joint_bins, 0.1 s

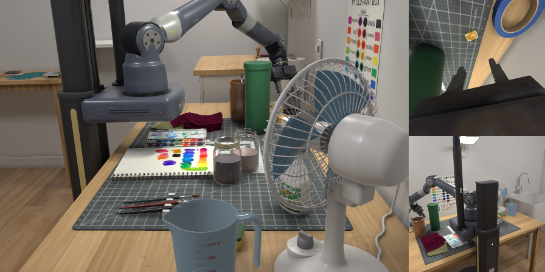R joints -42 74 45 -29 70 -63, 568 326 127, 22 -42 -88, 89 46 0, 53. Torso joints 575. Base. Camera 371 -1325 488, -9 95 -31, 100 8 -4

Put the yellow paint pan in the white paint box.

128 136 126 124 121 128 124 128 128 128 128
